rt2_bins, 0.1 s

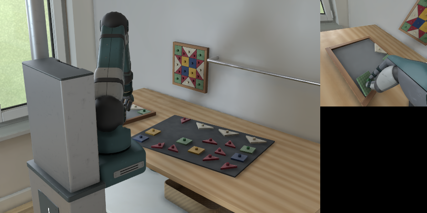R 435 473 44, -29 21 -93, 92 33 -21, 2, tips 16 33 125, 16 55 126, 7 44 68. Base. Camera -555 -965 710, 61 71 -34, 76 -65 0

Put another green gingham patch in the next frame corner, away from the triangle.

0 127 128 127 128 128 128 255 127 125 129 128 131 129 128 128 128 128 128 128
